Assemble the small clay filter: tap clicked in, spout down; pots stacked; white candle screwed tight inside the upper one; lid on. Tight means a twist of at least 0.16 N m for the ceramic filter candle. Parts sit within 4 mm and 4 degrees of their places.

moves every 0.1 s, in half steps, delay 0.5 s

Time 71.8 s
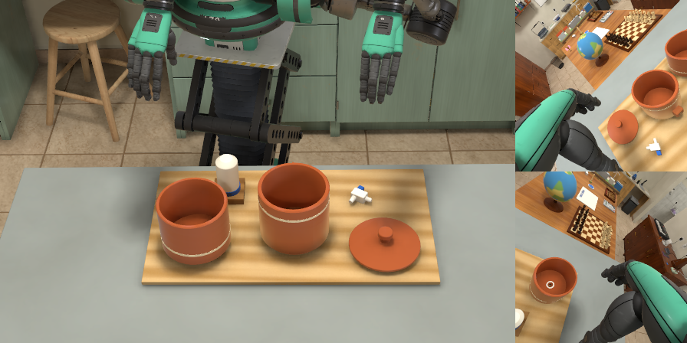C543 R445759595500600501473501404096t515488623i521606624m504606625r487607622l472604602e381735661 L549762593501600500527500596096t515512623i521394624m504394625r487393622l472396602e590774662

hold
B500502500
B499509499
B497518499
B496527498
R511498500 B496535498
B495541498
B494545497
B494547497
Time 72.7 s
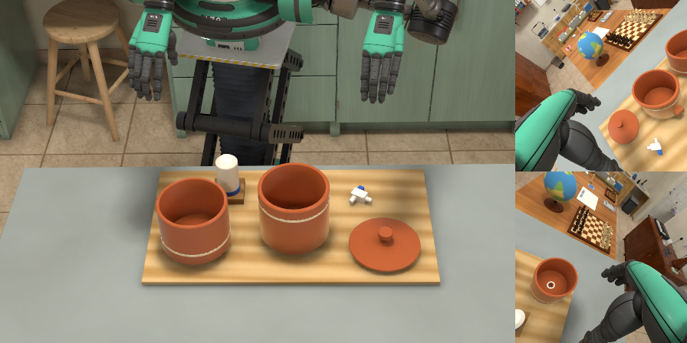C543 R447759595501600501473501404096t515488623i521606624m504606625r487607622l472604602e385735661 L551761593501600500528500596096t515512623i521394624m504394625r487393622l472396602e594774662

L500498503 B494549497
B494549497
B494547497
B494542497
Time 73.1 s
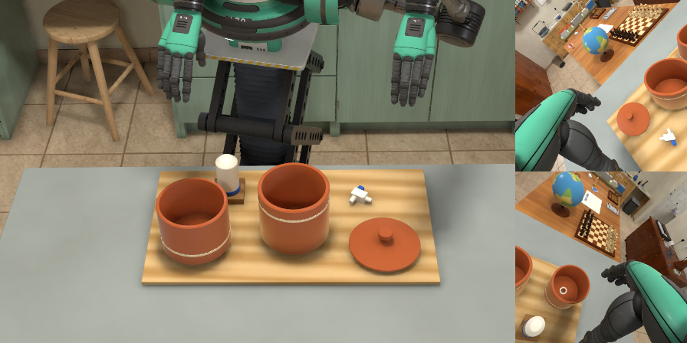C543 R464759593500600501472501404096t515488623i521606624m504606625r487607622l472604602e402735659 L569762590501600500528500596096t515512623i521394624m504394625r487393622l472396602e611774658

B495537498
B496530498
B497522499
B498514499
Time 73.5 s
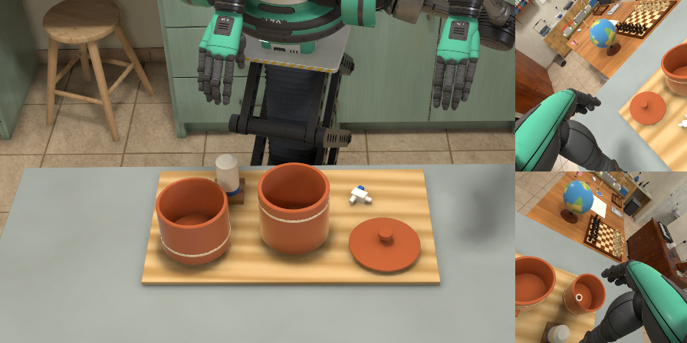C543 R485759590500600501471501404096t515488623i521606624m504606625r487607622l472604602e422735657 L589762586500600500529500596096t515512623i521394624m504394625r487393622l472396602e631774654

hold
hold
hold
hold
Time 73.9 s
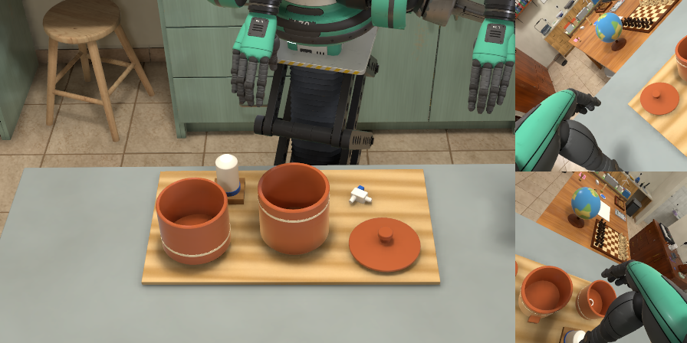C543 R498759588500600501471501404096t515488623i521606624m504606625r487607622l472604602e435735655 L602762583500600500530500595096t515512623i521394624m504394625r487393622l472396602e644774651

hold
hold
Lm500502500
Li498500500m500519499r500511501l500502501
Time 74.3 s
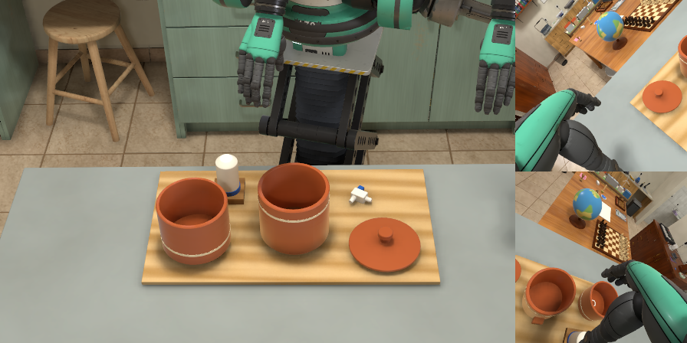C543 R498759588500600501470501404096t515488623i521606624m504606625r487607622l472604602e437735655 L602761583501600500530500595096t515512623i521394624m504394625r487393622l472396602e646774651

Li496500500m500544485r500542494l502524507
Li495500500m502556462r502564467l506554496
Lm502542456r503552448l507562468
Li498500500m502519468r502525456l504539454
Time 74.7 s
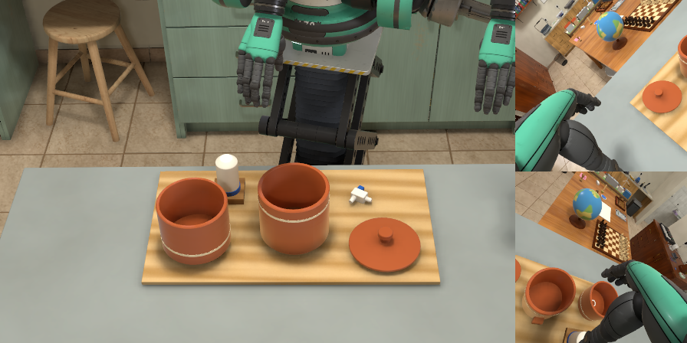C543 R499759587500600501470501404096t515488623i521606624m504606625r487607622l472604602e437735655 L603762583501600500530500595096t515512623i521394624m504394625r487393622l472396602e646774651

Ll502512462
Lm500501494r500500495
Li500501500m500500495r500499495l501499494
L496508501500498500500t500494501i499506501
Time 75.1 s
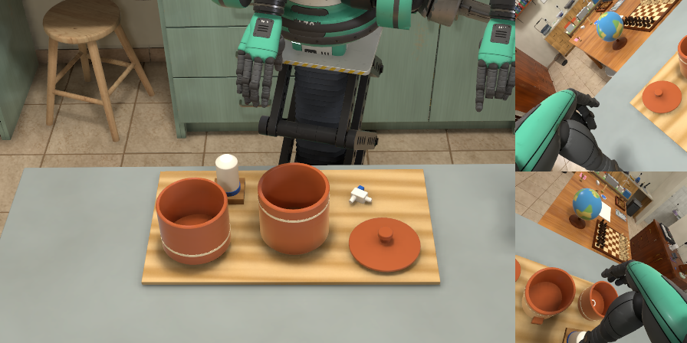C543 R498759588500600501470501404096t515488623i521606624m504606625r487607622l472604602e437735655 L603762583501600500530500595074t515512623i516395624m505452592r489457592l477449599e646774651

L492520503500494500500t500489501i499511501l500500499
L483542506500488500500t500488501i500515501
L472568509500480500500t500487500i500514500
L462592510501474499500t500487500i500513500
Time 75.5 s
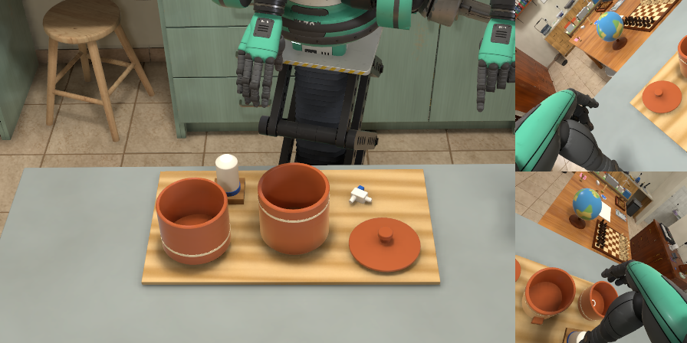C543 R498759588500600501470501404096t515488623i521606624m504606625r487607622l472604602e437735655 L603762583501600500530500595072t515512623i516395624m506457576r490460570l479461561e646774651

L458604511501470499500t500487500i500512500
L456610513500468500500t500494500i500506500
L455610514500466500500t500495500i500504500
L452598514500464500500t500497500
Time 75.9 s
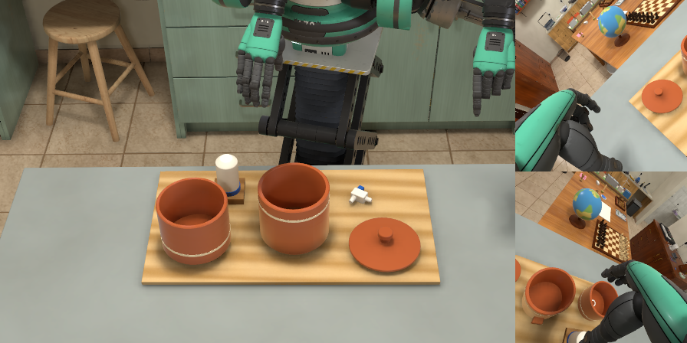C543 R498759588500600501470501404096t515488623i521606624m504606625r487607622l472604602e437735655 L599771584500600500521500598050t515499624i515411625m506457574r490460567l479461560e644782651

L445578516501460499500t500497500e514466491
L442564516501460499500t500499500i500502500e517434466
L452548514500464500500t500489499i501512499m500500498r500500498l500500499e507432456
L465534513499468501500t500498500i500502500m501500500r500500499l501500500e491468458
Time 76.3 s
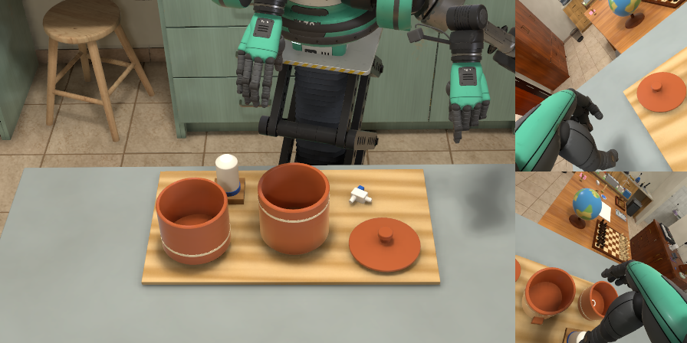C543 R498759588500600501470501404096t515488623i521606624m504606625r487607622l472604602e437735655 L589794587500600500497500600034t515488624i515421625m506457574r490460567l479461560e641795656

L470528510500472500500i500498500m500500501e472518458
L467528510501474501500l500500501e457544458
L462526510501476501500e462520453
L463524511500478500500e474472449
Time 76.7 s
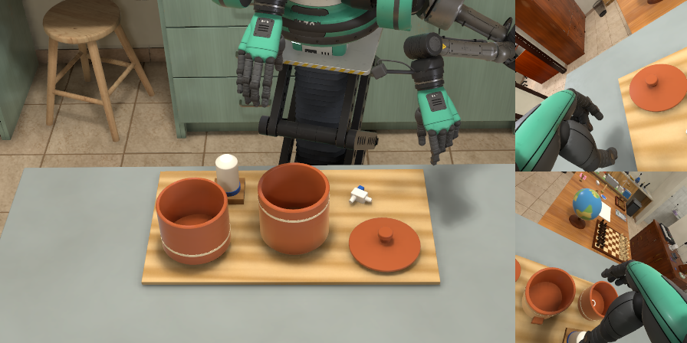C543 R498759588500600501470501404096t515488623i521606624m504606625r487607622l472604602e437735655 L578808590501600501469499595028t515484624i515425625m506457574r490460566l479461559e643785651

L467524510500476500500i500499500e484442448
L470522510501476501500e480438449
L470522510501478501500e474444452
L470522510501478501500e467450453
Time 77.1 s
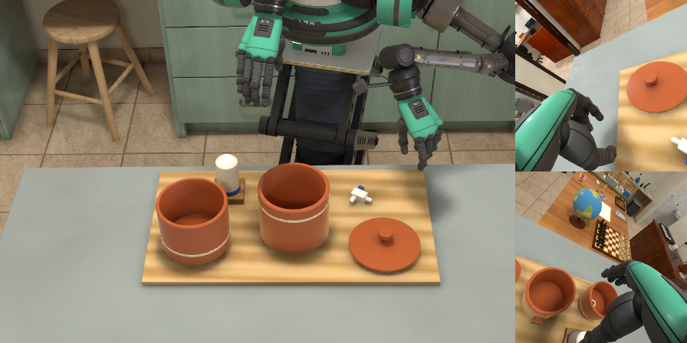C543 R499759588500600501470501404096t515488623i521606624m504606625r487607622l472604602e437735655 L570814592500600501451499587028t515483624i515424625m506457575r490460566l479461560e636789641

L470522510501476499500e462456453
L465526510501472499500e448464451
L446538514500462500500e422464439
L436544519500456500500e405476439
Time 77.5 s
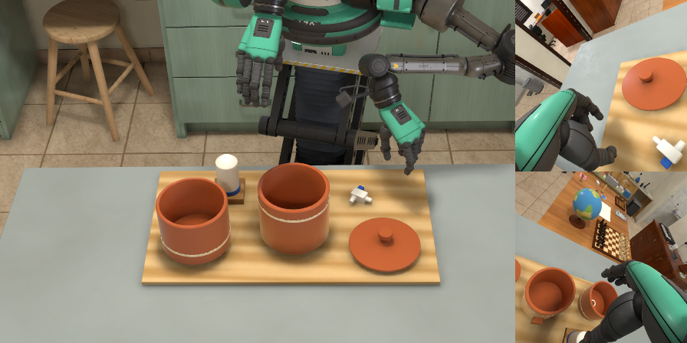C543 R498759588500600501470501404096t515488623i521606624m504606625r487607622l472604602e437735655 L563819594500600500437500577029t515483624i515423625m506457575r490460566l478461560e631777630

L449534514500464500500e425494459
L470520510500478500500e456500479
L489510506500490500500
hold
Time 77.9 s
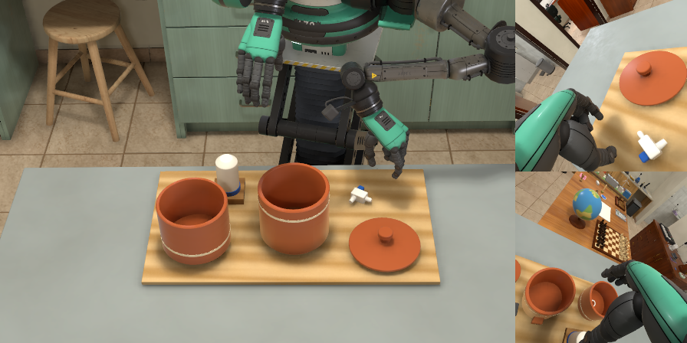C543 R499758588500600501470501404096t515488623i521606624m504606625r487607622l472604602e437735655 L555826597500600501421500562029t515483624i515423625m506457575r490460566l478461560e619768619

hold
hold
hold
hold
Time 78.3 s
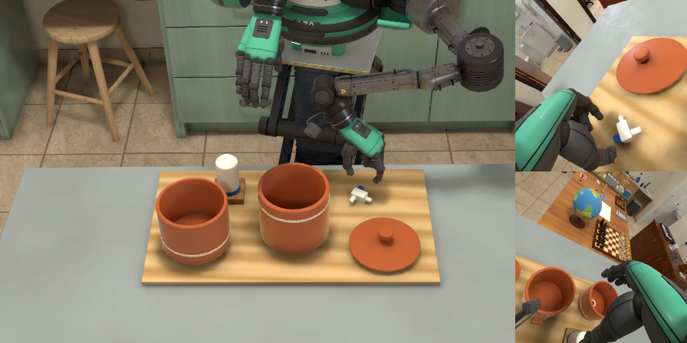C543 R498759587500600501470501404096t515488623i521606624m504606625r487607622l472604602e437735655 L547831599501600500411501546029t515483624i515423625m506457575r490460566l478461560e607768612

L500498500
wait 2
L497514503t500499500e494494497
L496530504t500495500i500504500e489490494
L497536503499502501500e486488494
L499534501t500495500i500504500e487490496
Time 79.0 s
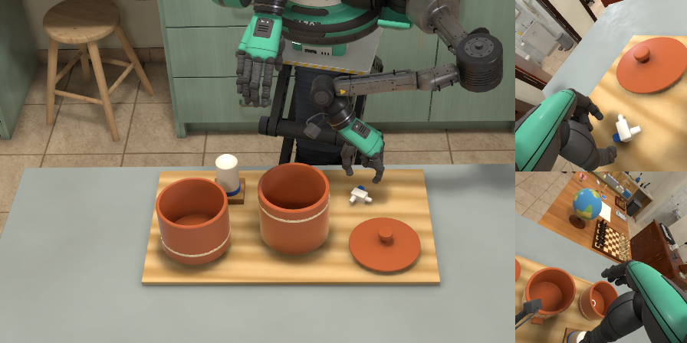C543 R498759588500600501470501404096t515488623i521606624m504606625r487607622l472604602e437735655 L547831599501600501411500546029t515483624i515423625m506457575r490460566l478461560e607768612

L499530501t500496500i500504500e487496496
L500524503499500499500t500496500i500504500
Lt500496500i500504500
L500502500500500500500t500496500i500504500
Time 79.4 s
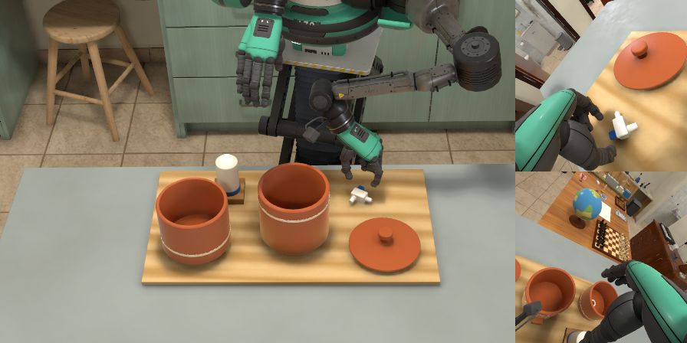C543 R498759588500600501470501404096t515488623i521606624m504606625r487607622l472604602e437735655 L547836599500600500411500546024t515480624i515425625m506457575r490460566l478461560e605766611

Lt500496500i500504500
Lt500496500i500504500
Lt500496500i500504500
Lt500496500i500504500
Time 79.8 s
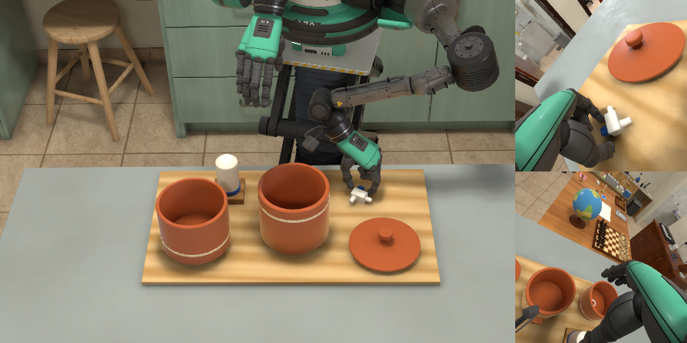C543 R498759588500600501470501404096t515488623i521606624m504606625r487607622l472604602e437735655 L547842600501600500412501547018t515476624i516429625m506457575r490460566l478461560e603766611

Lt500496500i500504500
Lt500496500i500504500
Lt500496500i500505500
Lt499496500i500505500
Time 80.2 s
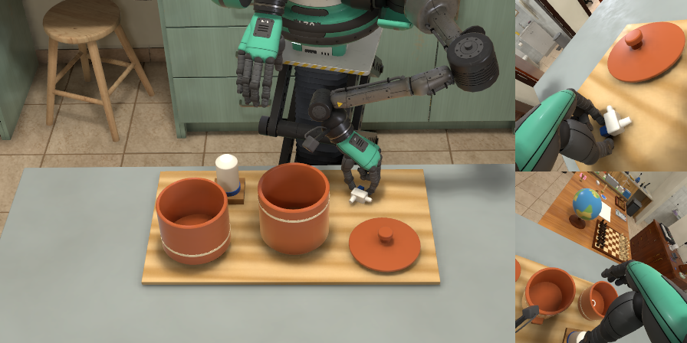C543 R498759588500600501470501404096t515488623i521606624m504606625r487607622l472604602e437735655 L547842600500600500412500547011t515471624i516434625m506457575r490460566l478461560e604766611

Lt499495500i500505500
Lt500496499i500504499m500500499l501500499
Lt501492497i501508497m500500497r500500498l501500498
Lt502489495i502511495r500500497l501500497
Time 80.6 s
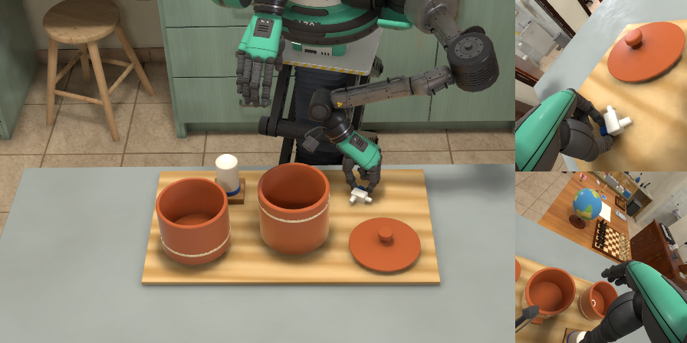C543 R498759588500600501470501404096t515488623i521606624m504606625r487607622l472604602e437735655 L547842600500600500412500547004t516466625i516438626m506457575r490460566l478461560e604766611

R500500500t500502501i500498501m500497500r500497500l500498501 L500498500m500500497
R503510492500498500500t500508501i500492501m500492500r500492500l500494503 L500488500t501488496i502511496m500500497r500500497l501500497
R506522483500496500500t500511501i500489501m500488500r500488500l500492504 L496474504500504500500i502511497m500500497r500500497
R511540472500494500500t500512500i500487500m500488500r500488500 L480466517500520500500m500500497l501500498
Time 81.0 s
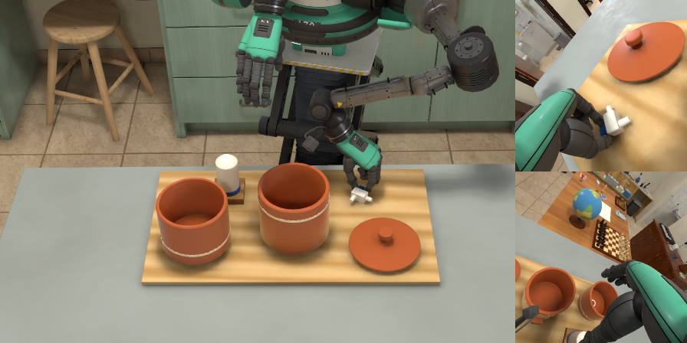C543 R498759588500600501470501404096t515488623i521606624m504606625r487607622l472604602e437735655 L547842600500600500412500547002t515465625i516440626m506456574r490460565l479461559e604766611

R515554462500492500500t500512500i500489500m500488500r500488500l501495502 L463466531500540500500m500500497r500500497l500500498
R515560456500490500500t500513500i500489500m500488500r500488500l501493503 L442474544500562500500
R515560456499490499500t500512500i500489500m500488500r500488500l500489503 L424482548500578500500m500500497r500499497l500500498e458478489
R515560456499490499500t501515500i500493500m500497500r500495500l500490502 L411486536500584500500e455472489
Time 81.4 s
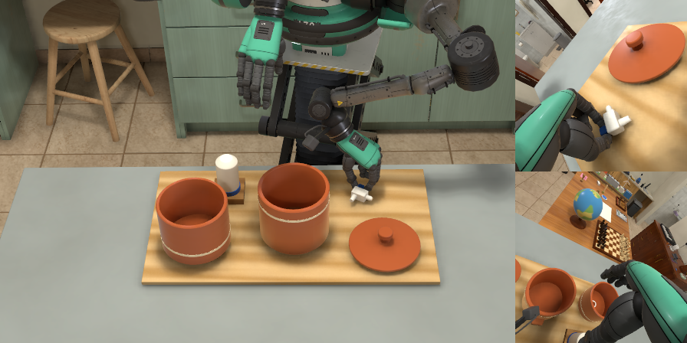C543 R499761586500600501472501404088t515495624i521598626m504599625r488599622l472599605e437737654 L546839600500600500412501548001t516465624i516440625m506456570r490460562l479461556e604765611

R515560456497490500500t500501500i500499500m500499500l500497500 L408486516500584500500t501489497m500500497l500499498e462472493
R515560456499490501500t500504500i500497500m500498500r500499500l500496500 L415490497500574500500e476478496
R517560455500490500500t501522495i500486498m500490498r500498500l500497500 L431494485501560501500m500499498r500499499e486484500
R517560455499490499500t500499500i500498500m500498500l500498500 L458498477501538501500
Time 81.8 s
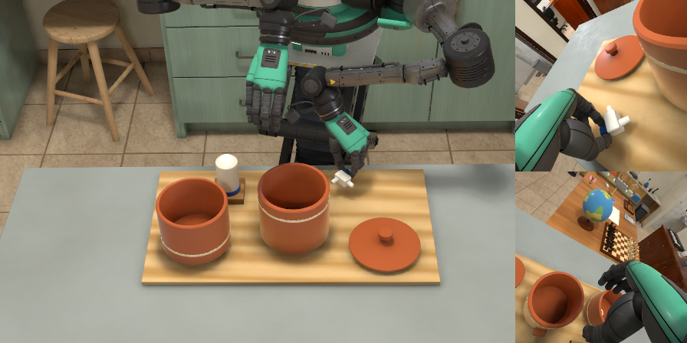C543 R503774577500600501479501402058t515510624i521583625m504584625r488584622l473590609e440742650 L535833608500600500440501580001t516464624i516440625m506456567r490460559l479461553e598761609

R515560456499490499500i500503500m500500501l500499500 L482502476i501512496m500499499r500499499l500499499
R515560456499490499500m500503501 L497502483499502501500
R517556458497490500500
R513544467497492500500 L501500499i502512496r499498499l500499500
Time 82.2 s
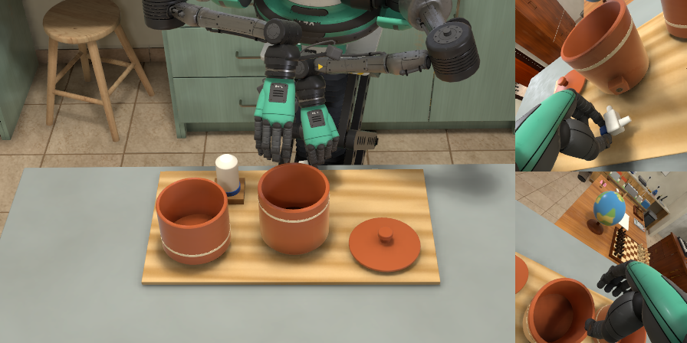C543 R506787567500600501486501401043t515520624i521577625m504579625r488581622l472583609e445749646 L517831609501600500491500600002t516464624i516440625m506456564r490459557l478460552e591756608

R508530480499494499500
R504514490
hold
hold
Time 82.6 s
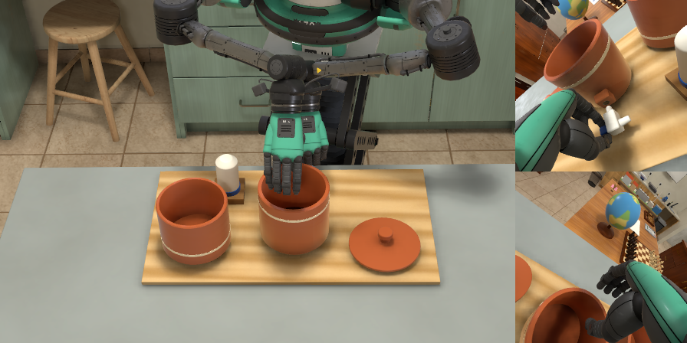C543 R510800557500600501494501400050t515515624i521579625m504579625r488580622l472582609e451756643 L515832606501600500498500600002t516465624i516440625m506455563r490458556l478459551e592756608

hold
hold
hold
R497498500
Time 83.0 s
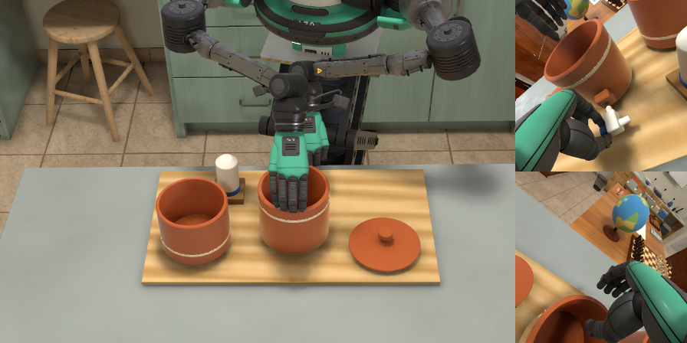C543 R511804555501600500497500400050t515514624i521579625m504579625r488580622l472582609e453758642 L515832606501600499497501600002t516465624i516440625m506455563r490457556l478458551e592756608

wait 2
R501498501
hold
R501500501
R500510503501500501500 L499498496497502500500t501492498i502509497
R500522503 L499498490493502501500t500493498i501508498
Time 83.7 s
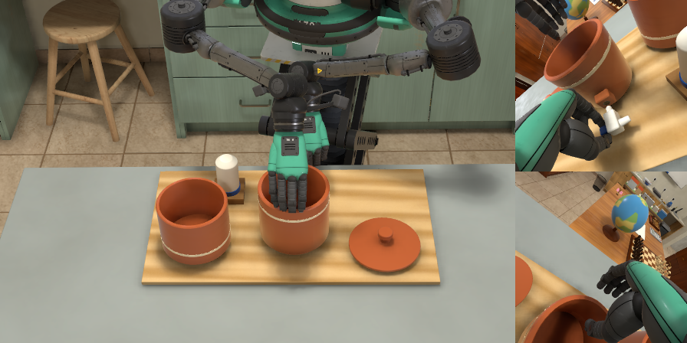C543 R511804555501600500497500400050t515514624i521579625m504579625r488580622l472582609e453758642 L515832606501600500497500600002t516465624i516440625m506455563r490457556l478458551e592756608

R501532501 L499498484t500494498i501507498m500500501r500501501
R501538501500502500500 L500498483r500501502l501501501
R501540501 L500498483t501494499i501506498m500501502l501501502
R501540501 L499498484t501494499m500501502r500501502
R499540501 L496492487497502500500i500503499m500501502
R499540501 L493486493494504500500t502493498m500500502r500500502l500501501
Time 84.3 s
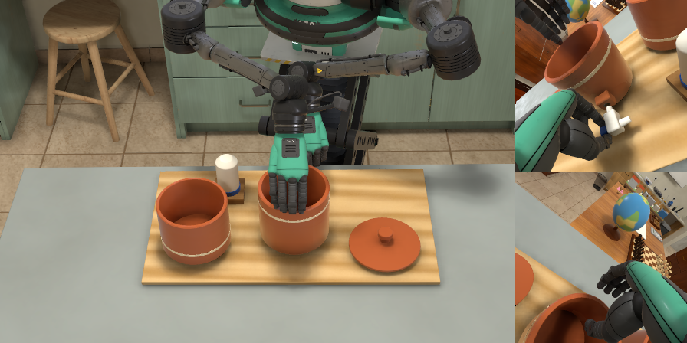C543 R511807555500600501497501400050t515514624i521579625m504579625r488580622l472582609e453760642 L514832604500600497498503600003t515465624i516440626m506455563r490457556l478458551e592756608

R499538501 L490484499494506500500m500500502r500500501
R501538501 L490484501494508500500r500500501l501500501
R501534501 L487486501496510501500
R500526500 L484488501499510501500t501495499m500500501
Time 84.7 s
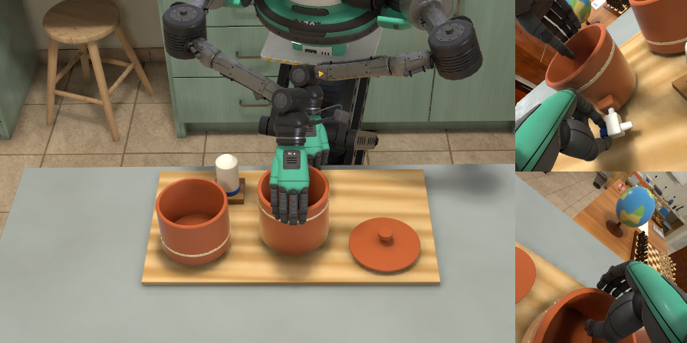C543 R511816555500600501496501400050t515514624i521579625m504579625r488580622l472582609e453763642 L514831601500600496498504600003t514466625i516441625m506456565r490458558l478459553e593756608

R500516500 L484492501500508500500l500500501
L484496501501506499500r500500501e490492499
Le492492500
hold
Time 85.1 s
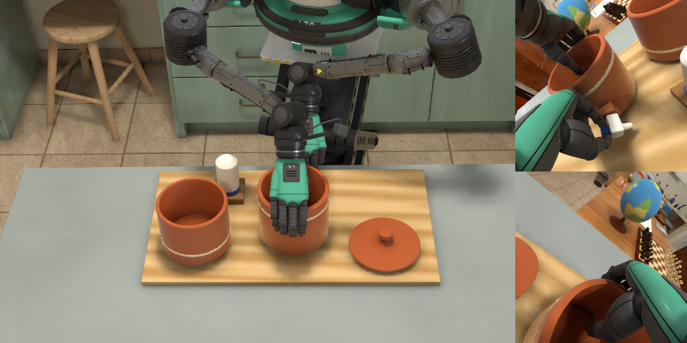C543 R511825556500600501496501400050t515514624i521579625m504579625r488580622l472582609e453767642 L512828600500600492503508600002t515465624i516440625m506456567r490458559l479460554e592754608

hold
hold
L497498500
L494498500
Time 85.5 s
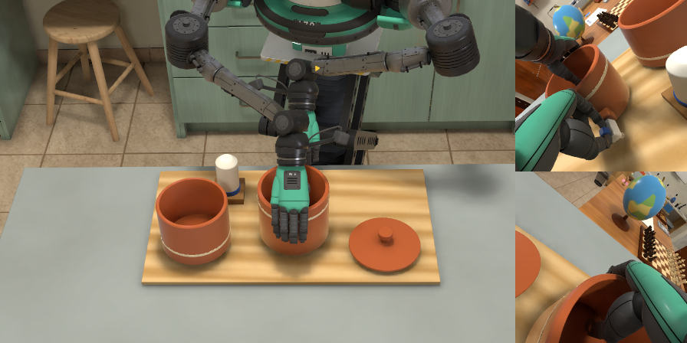C543 R511828555500600501496501400050t515514624i521579625m504579625r488580622l472582609e453768642 L509827600500600493509507599002t516465625i516440625m506456568r490458560l478459555e591753608

R499498501
hold
L500500500
hold
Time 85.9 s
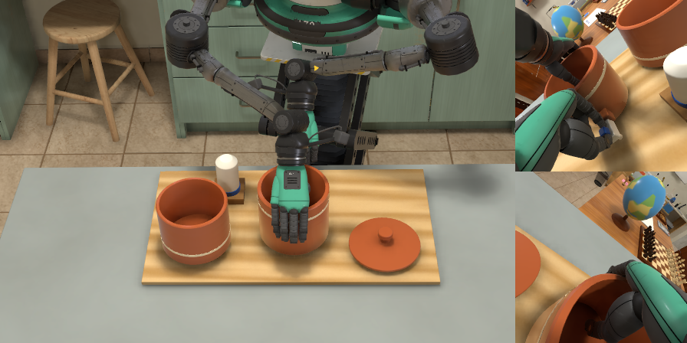C543 R511828555500600501496501400050t515514624i521579625m504579625r488580622l472582609e453768642 L509827600500600493509507599002t516465625i516440625m506456568r490458561l478459555e590753608

Lt500496499i500504499
Lt500499500i500501500
L500498500499500501500t500501500i500499500
Lt500501500i500499500
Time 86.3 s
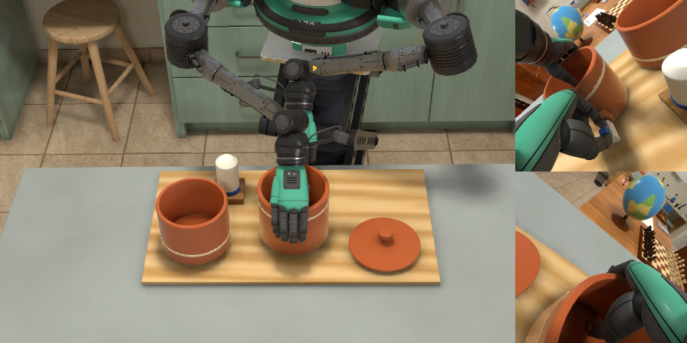C543 R511827556500600501496501400050t515514624i521579625m504579625r488580622l472582609e453768642 L508827600500600493509507599002t516465625i516440625m506456568r490458561l478459555e590753608

Lt500502500i500498500
Lt500502500i499497500
L500500503497500500500t500506500i499494500m500500501r500500501l500500501
L500500506483500500500t500510500i500490500m500501503r500501503l500500502
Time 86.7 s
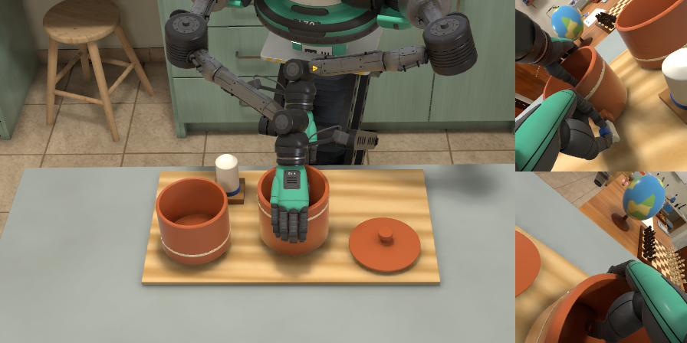C543 R511827556500600501496501400050t515514624i521579625m504579625r488580622l472582609e453768642 L508827600500600493509507599003t515466625i515439626m506456568r490458561l478459555e590753608

L499500510467498501500i500493500m500501504r500502503
L500502511455496503500r500501503l500500502
L503506511449496503500m500500502r500500502e434514496
L503508511451496504500m500500502r500500502l500500501e428518499
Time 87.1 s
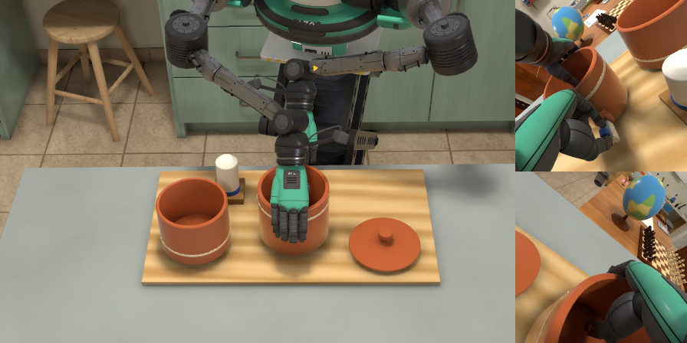C543 R511827556500600501496501400050t515514624i521579625m504579625r488580622l472582609e453768642 L508827600499600492509508599007t515468625i515437626m507456568r490458561l478459555e590753608

L503508508458496503500l501500501e436522502
L501506504475498503500m500499502
hold
Ll500501501
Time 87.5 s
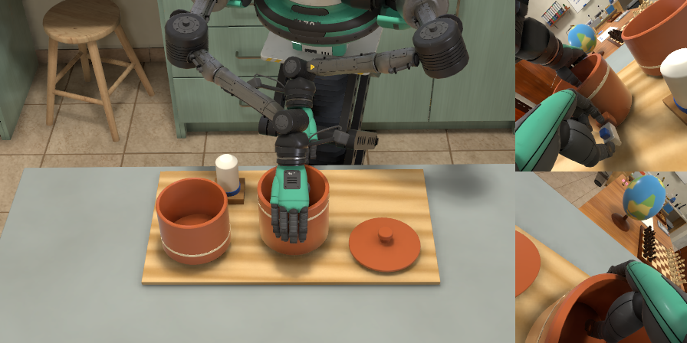C543 R511827556500600501496501400050t515514624i521579625m504579625r488580622l472582609e453768642 L508827601498594466507534594019t515477625i515429626m507457572r490460564l478460557e580755607

hold
L501500499
R500500503 L501500496
R500502506 L500498492
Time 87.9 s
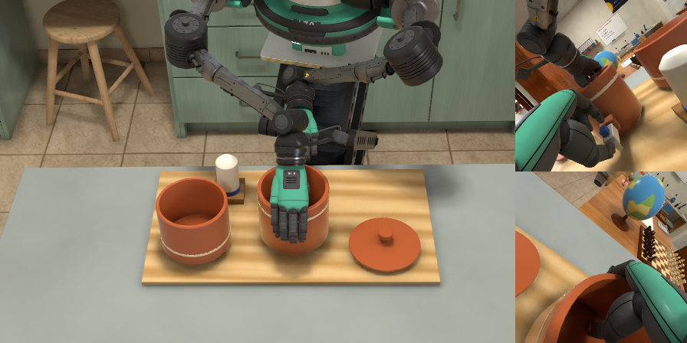C543 R511827556500600501496501400050t515514624i521579625m504579625r488580622l472582609e453768642 L509828602496583444504556583020t515478625i515429626m507457574r490460566l479460558e571758607

R500504506 L500498489
R500506506 L499500487
R501506507 L500500486
R500506508501498501500 L500500486499498499500t500498499
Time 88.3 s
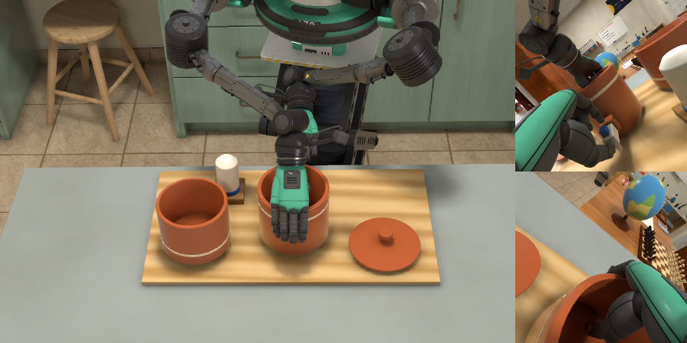C543 R511827556500600501496501400050t515514624i521579625m504579625r488580622l472582609e453768642 L509828601496583444504556583020t515478625i515429626m507456574r490460566l478461559e572758607

R501508510 L500500483
R503510514m500496500 L500502483
R504512516i500498500 L501500482t501492499
R503516517m500494499 L500502480t501489499
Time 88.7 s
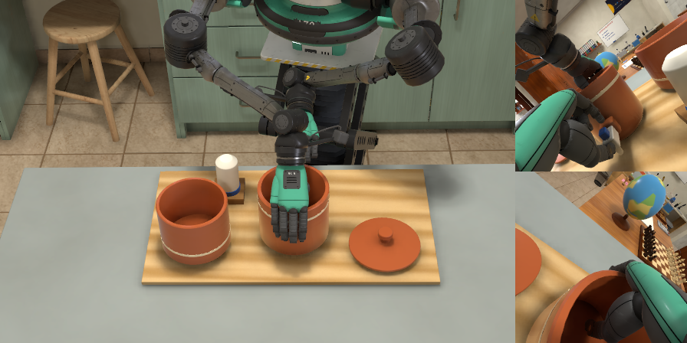C543 R511828557500600500496500400051t515514624i521580625m504581625r488580622l472582609e452768642 L509828599496583445504556583022t515480625i515429626m507456574r490460566l478461559e573758607

Ri500496500r500498500 L501502479t501485499
Rm500492499 L503502477t502482499e499496501
Ri500495500r500497500 Lt502479499
Rm500491499 L501504479t503475498i500497500
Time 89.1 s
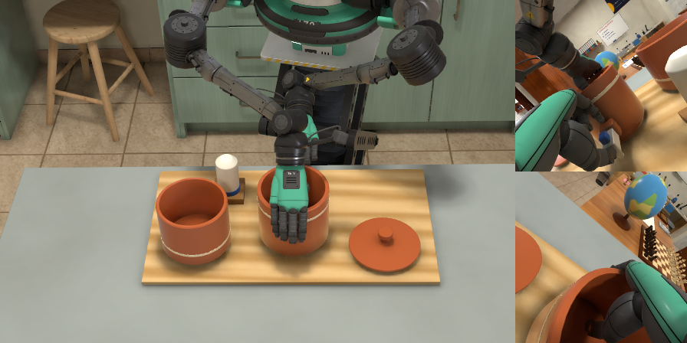C543 R510828557499600501497501400053t515514624i521582625m504583626r488581622l472582609e452768642 L509828597497583445504555583029t514486625i515429626m507456574r490460566l478461559e574757607

R506518514497500500500i499494501m500490499l501499500 Lt503473497i499496500
Ri499493500m500489498r500496499 Lt503470496i499495500
Rm500488498 Lt503468495
Ri500493500l500499500 Lt503467495i499494500
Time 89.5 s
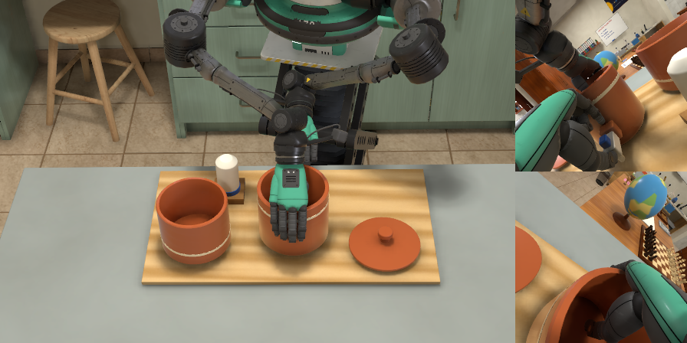C543 R510828557499600502497502400054t515514624i521582625m504584626r487582622l472582609e452768642 L508828596496584446504555584032t514491625i515432625m507456574r490460566l478461559e574756607

Ri500493500m501487498r500496500 Lt504466494
R504518510t500496500i500497500m501491498r500501500l500502500 L503504483t504470495i499490500
R504516501 L504504490t505469494i500489500
R504512493i500498500l500503500 L504504499493498499500i500490500
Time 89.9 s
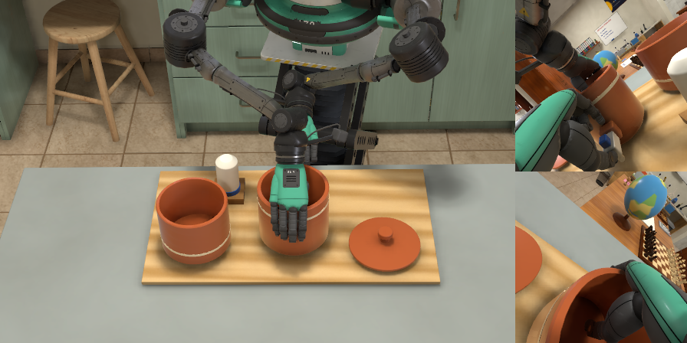C543 R510828557499600501497501400054t515514624i521581626m504583626r487581621l473582609e452768642 L508828596496584446504554584030t514489625i515431625m507456574r490460566l478461559e574756607

R501504487t500499500m500492499r500501500l500503500 L504502504t504472494
R500488486i499500500m500494499r500502500l500503500 L503494508t502477494i500501500
R500462489m500496499l500503500 L501478510t501482495i500505500
R503432494i500503500m500497499l500501500 L504466510499496501500t500491497i500506501e501482501
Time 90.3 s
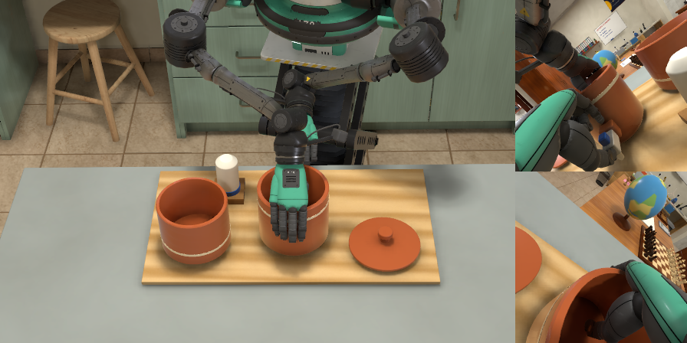C543 R510828557499600502497502400055t515512624i521581626m504583625r487581621l473583609e453768642 L509828597497584446504554584028t514484625i515426625m507456574r490460566l478461559e574757607

R501406499m501500500l500499500 L511462508499492501500t499499500e508482500
R482404510497498500500i501503500m500502501l500498500 L523464506499486501500t498509502i500502500e511486500
R453420527492494500500m500504501 L533470504501480501500t498519504e503464503
R422442541486490500500m499504501 L534476503501480501500t498519504e487444510
